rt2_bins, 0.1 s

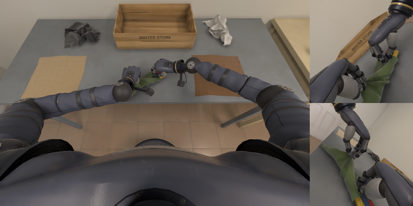R 531 -2 32, 14 39 -91, 29 86 41, 0, tips 15 45 123, 22 52 126, 4 49 125, -13 47 122, -28 49 109. L 489 94 61, 35 2 -94, -93 14 -34, 0, tips 16 -43 122, 21 -57 124, 4 -57 124, -13 -54 122, -27 -56 109. Base. Head 0 66. Camera 109 0 596, 41 0 -91, 0 -100 0

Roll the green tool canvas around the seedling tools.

0 128 128 128 128 128 128 255 128 128 128 128 128 128 128 128 128 128 128 128 128 128 128 129 129 128 128 128 128 254 128 128 128 128 128 128 128 128 128 128 128 128 128 128 128 128 128 128 128 128
